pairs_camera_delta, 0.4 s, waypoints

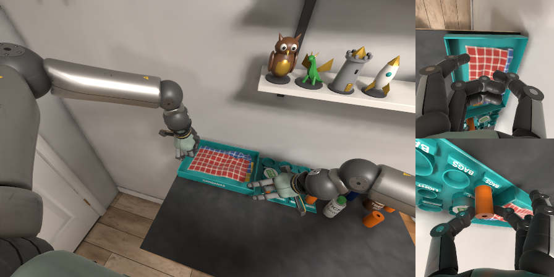R 234 169 669, -24 24 94, -91 28 -30, 27, tips 0 -24 145, 23 79 145, 0 21 146, -23 79 145. L -68 49 723, 10 48 87, 30 -85 44, 0, tips 0 22 137, 23 -32 146, 0 20 110, -23 20 110. Base. Camera 651, 0 -72 -69

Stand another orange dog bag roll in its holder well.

R: position x=-1 y=+2 z=+3 grip=-15 thumb thumb_x=+0 thumb_y=+8 thumb_z=-2 index index_x=+0 index_y=+0 index_z=+0 middle middle_x=+0 middle_y=-12 middle_z=-4 ring ring_x=+0 ring_y=+1 ring_z=+0 | L: position x=+0 y=+0 z=+0 thumb thumb_x=+0 thumb_y=+1 thumb_z=+1 index index_x=+0 index_y=-1 index_z=+0 middle middle_x=+0 middle_y=+0 middle_z=+0 ring ring_x=+0 ring_y=+0 ring_z=+1 | base forward=+0 left=+0 turn_left=+0.0
